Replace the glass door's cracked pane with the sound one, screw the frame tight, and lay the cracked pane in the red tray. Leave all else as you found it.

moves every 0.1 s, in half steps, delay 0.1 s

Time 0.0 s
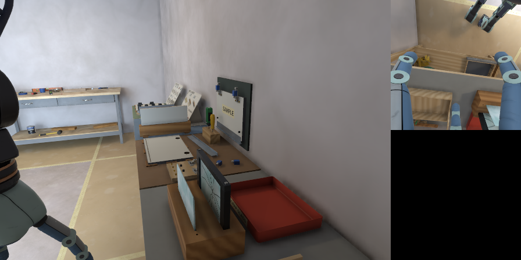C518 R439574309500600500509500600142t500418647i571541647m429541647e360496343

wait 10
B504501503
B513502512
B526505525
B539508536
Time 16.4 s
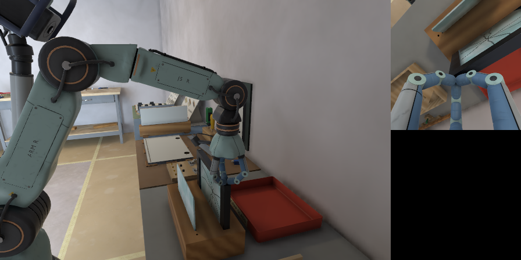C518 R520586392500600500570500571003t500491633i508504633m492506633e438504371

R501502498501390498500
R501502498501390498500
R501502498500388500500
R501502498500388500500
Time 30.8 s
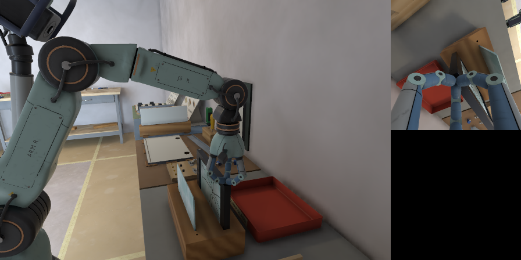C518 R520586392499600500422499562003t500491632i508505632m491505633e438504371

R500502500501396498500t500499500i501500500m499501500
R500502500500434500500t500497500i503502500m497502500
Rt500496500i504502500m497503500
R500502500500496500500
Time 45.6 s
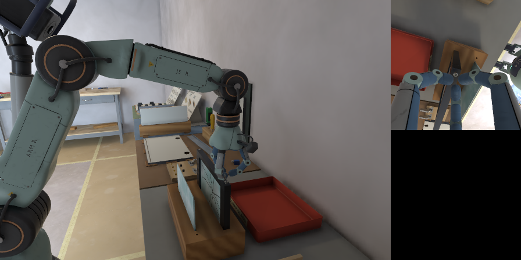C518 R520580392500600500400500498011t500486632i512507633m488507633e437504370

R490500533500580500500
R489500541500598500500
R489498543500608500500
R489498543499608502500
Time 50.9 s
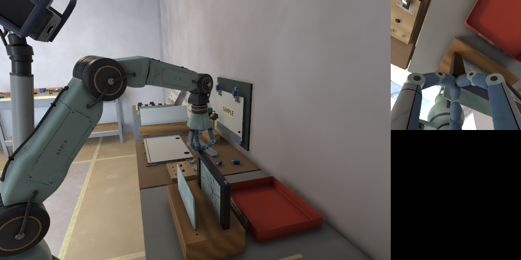C518 R503587454500600500539500408003t500490632i508505632m491504632e441513394

R501502498500386500500
R501502498500390500500
R501502498500390500500
R500502500502388501500
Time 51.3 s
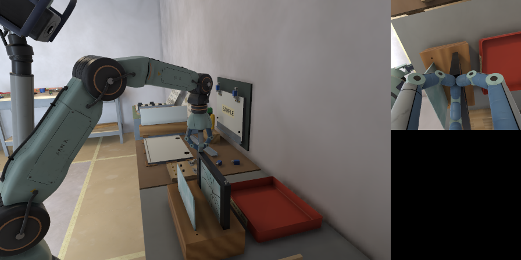C518 R503587454500600500594500467003t500490632i508505632m491504632e441513394

R501502498502388501500
R501502498500388500500
R501502498500388500500
R501502498500388500500
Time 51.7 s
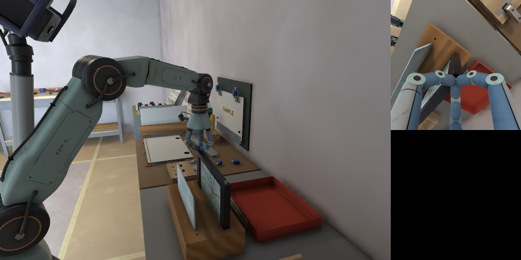C518 R503586454500600501588500547003t500490632i508505632m492504632e441513394

R501502498500388500500
R500502500500388500500
R501502498501388498500
R501502498501388498500
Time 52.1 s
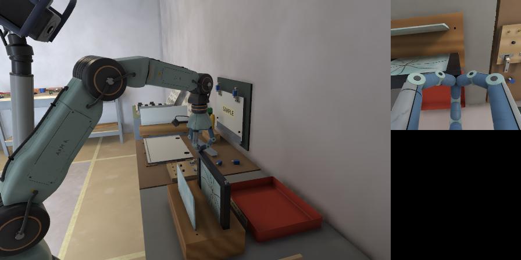C518 R503586454500600500524500597003t500491632i508505632m492505632e441513394

R501502498500388500500t500505496i495494495m506498496
R502502501500388500500
R502502501500388500500
R500502500500388500500
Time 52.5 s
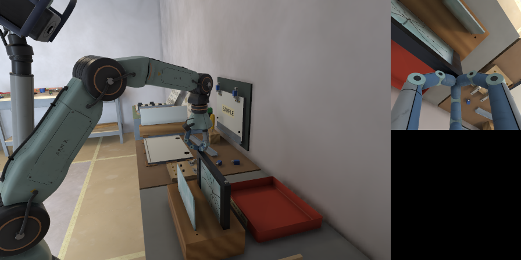C518 R503586454500600501443499582003t500491632i508505632m492505632e441513394

R501502498500388500500
R501502498501390498500
R500502500501390498500t500504497i496496497m505499497
R500502500500390500500t500501499i499498499m502500499
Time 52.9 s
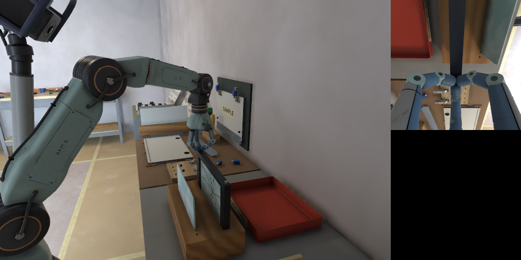C518 R503586454500600500401500513003t500491632i508505632m491505632e441513394

R500502500500396500500t500499500i501501500m499501500
R500502500502434501500t500497500i503502500m497502500
Rt500496500i504502500m497502500
R503500499500496500500
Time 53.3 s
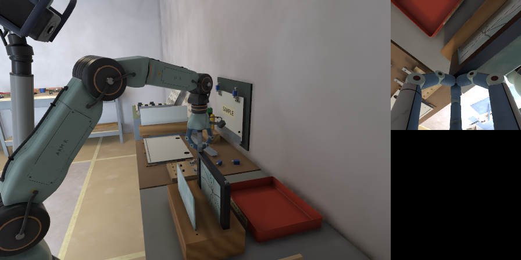C518 R503587454500600501415500447005t500490632i509506632m491505632e441513394

Rm498501500
R500500500
R500500500500508500500t500499501
R500500500500548500500
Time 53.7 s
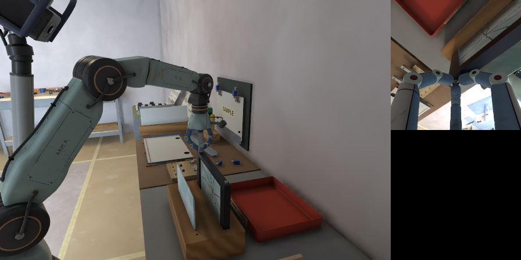C518 R503587454500600501416500445011t500487632i512507632m488507632e441513394

R500500500500588500500
R500500500500608500500
R500500500499612502500
R500500500499614502500
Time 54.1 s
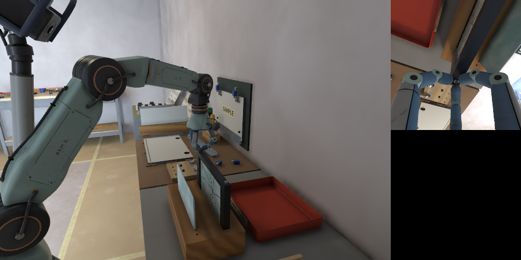C518 R503587454500600501400500496012t500486633i512507632m488507632e441512394

R500500500498612499500
R500500500498612499500
R500500500499610502500
R500500500499612502500
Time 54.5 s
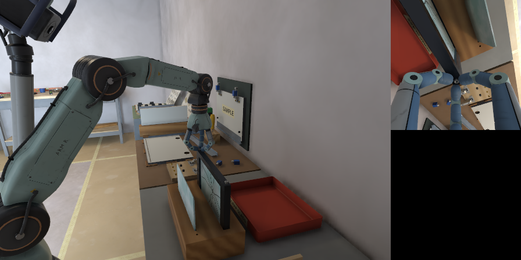C518 R503587454500600500431500572012t500486633i512507632m488507632e441513394

R500500500500612500500
R499500502500612500500
R500500500500612500500
R500500500499612502500
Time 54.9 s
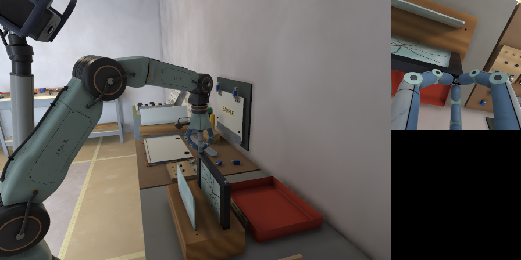C518 R503587454500600501507499600012t500486633i512507632m488507632e441513394

R500500500499614502500
R500500500500614500500
R500500500500612500500
R500500500499610502500
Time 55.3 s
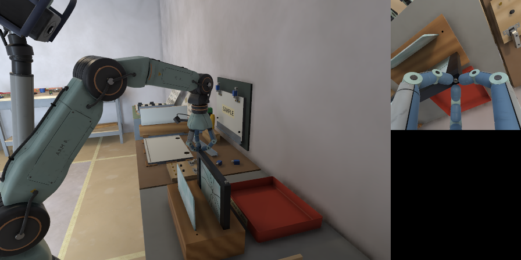C518 R503587454500600501579500561012t500486633i512507632m488507632e441513394

R500500500499612502500
R500500500498612499500
R500500500498612499500
R500500500500612500500
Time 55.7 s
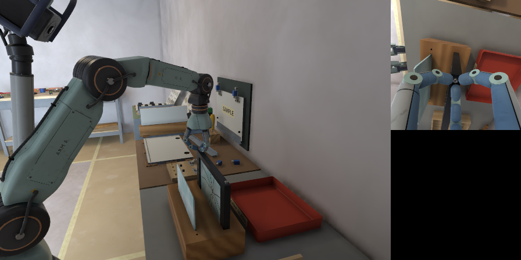C518 R503587454500600500599500483012t500486633i512507632m488507632e441513394

R500500500500610500500
R500500500500610500500
R500500500500612500500
R500500500500610500500
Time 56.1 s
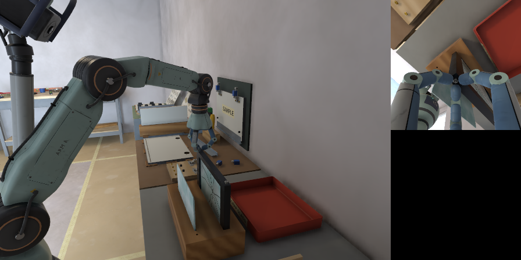C518 R503587454500600500553500415012t500486633i512507632m488507632e441513394

R500500500499612502500t500505500i496498501m504498501
R500500500499612502500
R500500500498604499500t500505500i496497500m504498500
R500500500498566499500t500505500i495497500m505497500
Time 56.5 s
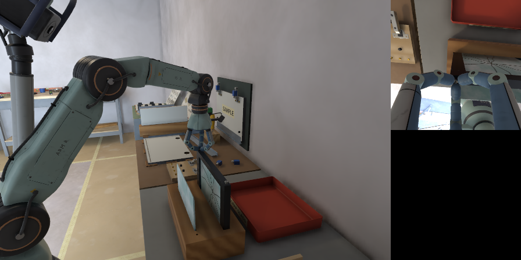C518 R503587454499600501474501403006t500489633i510506633m490506633e441513394

R500500500500524500500t500500499i499499499m501499499
Rt500502498i497498497m503498497
R500504500500500500500t500503497i495497495m505497495
Ri496498497
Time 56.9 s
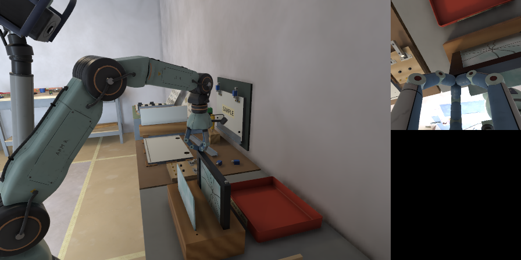C518 R503586454500600501447500415003t500491633i508505633m491505633e441513394

R500502500500492500500i495497497
R500502500500454500500t500504497i494497496m506496496
R500502500500412500500t500505497
R500502500500390500500i493496495m507496495
